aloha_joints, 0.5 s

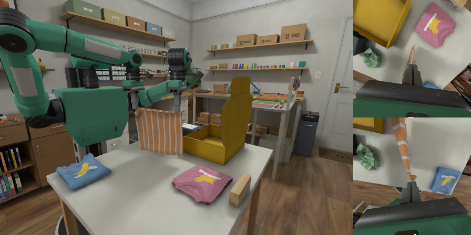R joints 137 9 -97 106 -46 80 62, 367 78 260, 1 0 -100, 46 -89 1, 1. L joints 116 38 -90 97 113 -103 -91, 554 171 261, -1 0 -100, 46 -89 0, 2. Torso joints 473. Base. Camera 1047 -321 401, -69 68 -25, 70 71 0
[2.031, 0.655, -1.568, 1.686, 1.978, -1.802, -1.583, 0.01, 2.389, 0.148, -1.702, 1.845, -0.795, 1.392, 1.085, 0.01, 0.473, 0.000, 0.000, 0.000]

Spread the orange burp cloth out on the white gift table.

[1.982, 0.641, -1.581, 1.707, 1.937, -1.755, -1.564, 0.00, 2.367, 0.168, -1.754, 1.906, -0.834, 1.327, 1.087, 0.01, 0.473, 0.000, 0.000, 0.000]
